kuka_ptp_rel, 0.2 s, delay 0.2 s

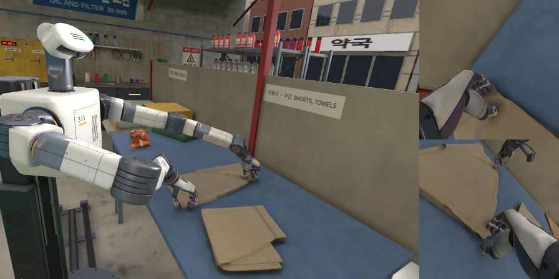R joints 82 18 -109 110 -143 64 -101, 473 51 19, 3 -4 -100, 86 51 0, 37, tips 15 21 124, 21 75 126, 4 72 125, -12 72 121, -28 74 109. L joints 77 21 -91 27 -120 49 -141, 791 357 18, -5 13 -99, -94 -35 0, 40, tips 15 -19 124, 21 -74 125, 4 -74 125, -13 -75 122, -28 -77 109. Torso joints 662. Base. Camera 550 -807 580, 1 95 -30, 100 2 8

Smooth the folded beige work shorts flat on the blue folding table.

R: PTP_REL {A1 0.01, A2 0.69, A3 -0.16, A4 1.45, A5 -0.52, A6 0.60, A7 0.58}
R: GRIP(33.6)
R: SET_index({index_x -0.1, index_y -1.2, index_z -0.1})
L: PTP_REL {A1 0.02, A2 0.04, A3 -0.03, A4 0.11, A5 -0.05, A6 0.04, A7 0.09}
L: GRIP(39.1)
L: SET_index({index_x 0.9, index_y -0.3, index_z -0.1})
